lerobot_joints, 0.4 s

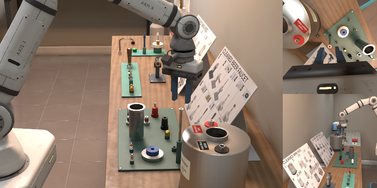R joints -22 24 95 0 60 -42, 560 205 1039, 1 0 -100, -91 42 -1, 32. Torso joints 489. Camera 546 -947 1556, -8 91 -40, 100 10 1
{"j1.pos": -22.4, "j2.pos": 23.9, "j3.pos": 95.3, "j4.pos": -0.4, "j5.pos": 60.4, "j6.pos": -42.4, "grip.pos": 29, "t1.pos": 489.5}

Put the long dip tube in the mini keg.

{"j1.pos": -22.4, "j2.pos": 24.2, "j3.pos": 95.4, "j4.pos": -0.3, "j5.pos": 59.9, "j6.pos": -42.5, "grip.pos": 30, "t1.pos": 489.4}
